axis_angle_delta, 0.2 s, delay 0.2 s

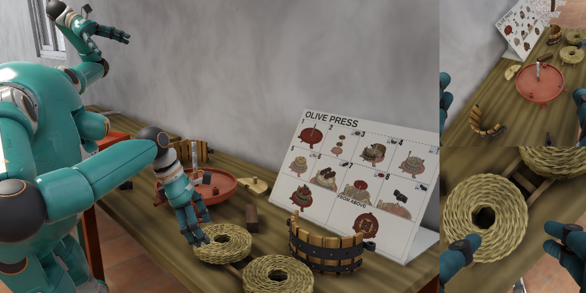R 423 -325 902, 42 0 -91, -27 -95 -13, 67, tips 0 -43 146, 12 41 146, -12 41 146. L 206 266 1300, 77 -40 -50, -57 -78 -25, 126, tips 0 75 145, 12 -74 147, -12 -74 147. Base. Camera 344 -1095 1338, 15 94 -30, 99 -17 -3

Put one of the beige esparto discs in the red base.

right position: 0.3 -0.1 -0.8; rotation: -0.48 0.02 -0.88 0.6; gripper: 6.7; thumb: 0.0 0.0 0.0; index: 0.0 0.0 0.0; middle: 0.0 0.0 0.0
left position: 0.0 0.0 0.0
base: 0.0 0.0 0.0
